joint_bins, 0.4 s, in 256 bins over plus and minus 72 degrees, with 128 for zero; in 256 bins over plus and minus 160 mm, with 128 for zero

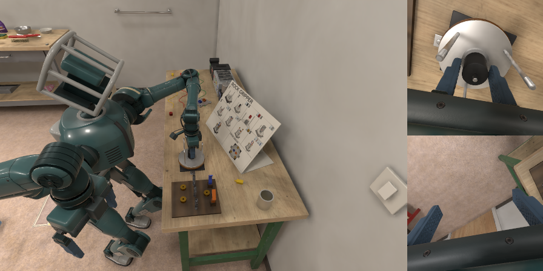R joints 6 131 22 100 -43 105 -157, 317 -361 333, 0 0 -100, 0 100 0, 110. L joints 107 49 -101 125 -80 86 -76, 360 169 72, 0 0 -100, -50 86 0, 43. Torso joints 246. Base. Camera 606 -522 820, -20 73 -66, 96 29 3

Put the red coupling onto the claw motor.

128 128 128 128 128 128 128 255 130 128 130 127 131 130 128 107 128 128 128 128
